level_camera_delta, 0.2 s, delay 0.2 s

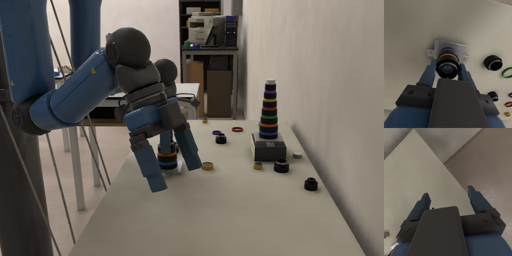R -30 273 620, 35 91 -24, -56 0 -83, 94. L -81 403 1116, 0 100 0, 6 0 100, 54. Base. Camera 480, 0 30 95, 100 1 0

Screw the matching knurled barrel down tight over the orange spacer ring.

R500500500 L499498500500532500515 B500500500
